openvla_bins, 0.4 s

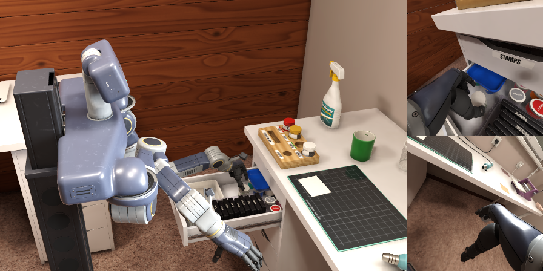R 91 353 1277, 2 84 55, 99 6 -14, 96, tips 15 -12 123, 21 106 124, 4 106 125, -13 107 122, -28 104 102. L 169 193 1887, 41 83 38, -28 51 -81, 37, tips 15 -11 124, 15 -82 125, 6 -44 74, -10 -40 66, -21 -39 59. Base. Camera 1254, 0 -85 -53

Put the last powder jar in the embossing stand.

128 128 128 128 128 128 255 128 128 128 128 128 128 128 128 128 128 128 128 128 128 128 128 145 140 128 128 128 89 128 125 128 128 131 128 128 128 128 128 128 128 128 128 128 128 128 128
